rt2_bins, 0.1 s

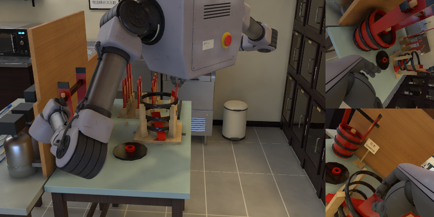R 441 -452 270, 15 11 -98, 72 67 18, 3, tips 15 36 124, 21 55 125, 5 54 125, -12 43 55, -28 40 51. L 278 163 287, -30 -95 -8, -72 17 67, 96, tips 15 12 123, 26 -105 124, 5 -106 125, -16 -106 122, -40 -102 103. Base. Camera -648 813 795, 64 -68 -37, -73 -69 0

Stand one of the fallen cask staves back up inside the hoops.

0 128 128 127 128 125 128 255 128 128 128 128 128 128 128 128 128 128 128 128 128 128 128 128 128 128 128 128 128 0 128 128 128 128 128 128 128 128 128 128 128 128 128 128 128 128 128 128
